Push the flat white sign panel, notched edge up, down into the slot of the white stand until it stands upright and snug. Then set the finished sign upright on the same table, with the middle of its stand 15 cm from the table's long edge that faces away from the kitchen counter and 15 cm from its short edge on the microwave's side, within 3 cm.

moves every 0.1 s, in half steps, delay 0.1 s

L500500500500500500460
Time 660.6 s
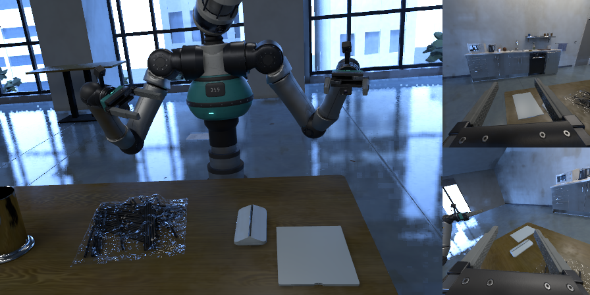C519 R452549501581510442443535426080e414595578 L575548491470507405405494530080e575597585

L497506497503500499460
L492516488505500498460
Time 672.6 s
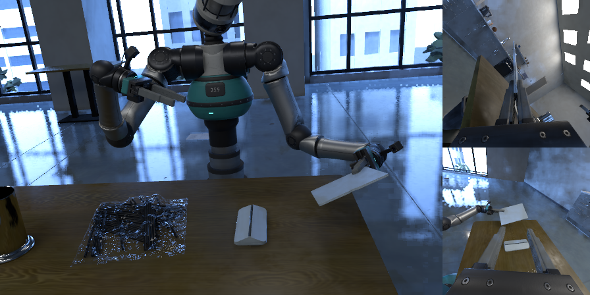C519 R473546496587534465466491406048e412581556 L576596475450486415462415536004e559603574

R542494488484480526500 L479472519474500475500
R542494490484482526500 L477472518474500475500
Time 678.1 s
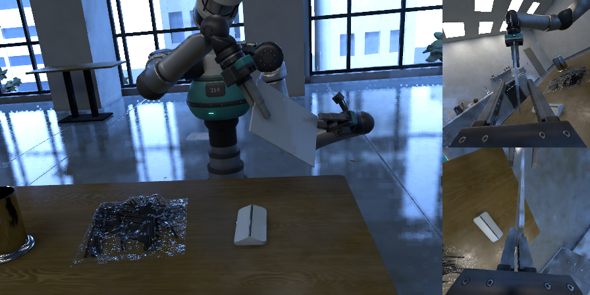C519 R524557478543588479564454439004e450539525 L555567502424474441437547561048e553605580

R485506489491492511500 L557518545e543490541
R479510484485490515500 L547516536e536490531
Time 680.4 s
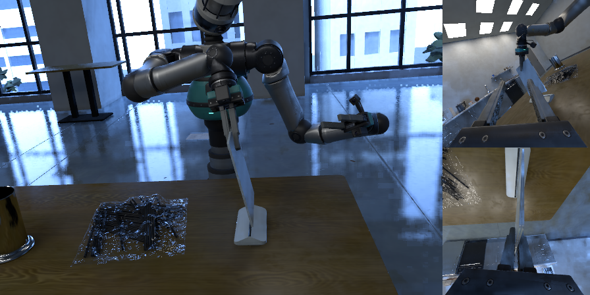C519 R503571462508581442598483490004e439540526 L571573514423474441437547561048e564602589

R497510501
R497510501
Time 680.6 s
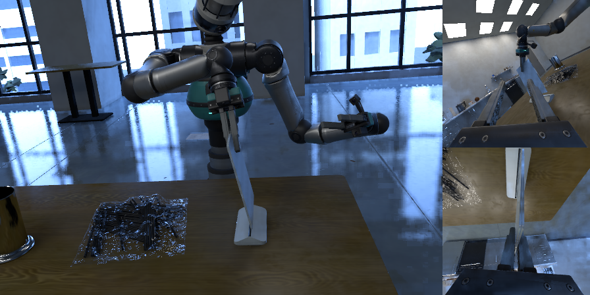C519 R503572463508581442598483490004e439540526 L571573514423474441437547561048e564602589

R497508501
R497508501
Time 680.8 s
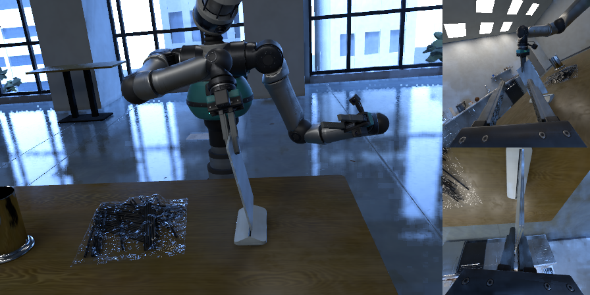C519 R503573463508581442598482490004e439541526 L571573514423474441437547561048e564602589

R497508501
R497508501
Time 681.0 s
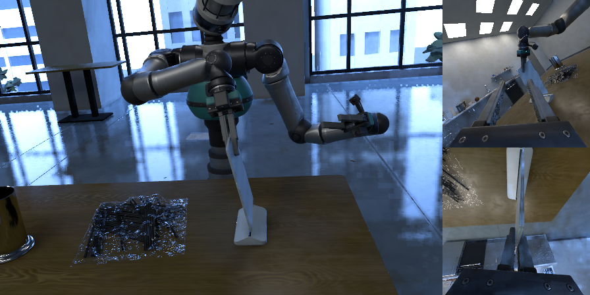C519 R503574463508581442598482490004e438541526 L571573514423474441437547561048e564602589

R498508499
R500508500
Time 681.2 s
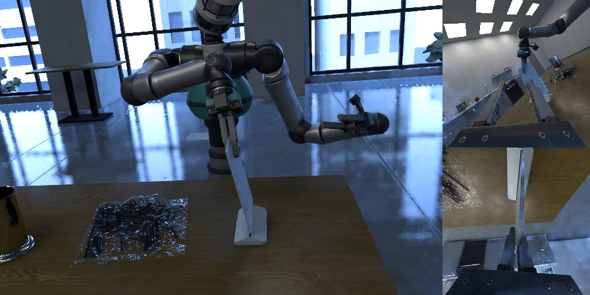C519 R502575463508581442598482490004e438542526 L571573514423474441437547561048e564602589

R500506500
R499510502
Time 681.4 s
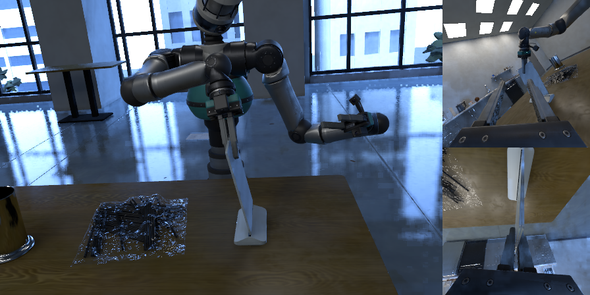C519 R502576463508581442598482490004e438542526 L571573514423474441437547561048e564602589

R500500500500500500500
R501500498502500501500
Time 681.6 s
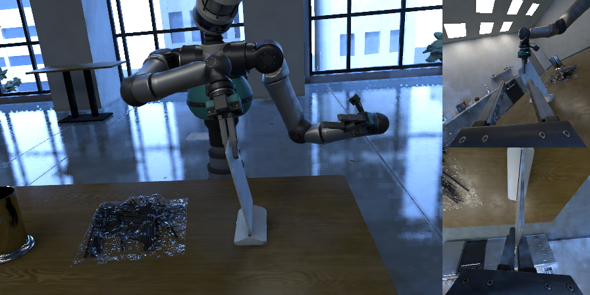C519 R502576463508580441598482490004e437543526 L571573514423474441437547561048e564602589

R501500498
hold
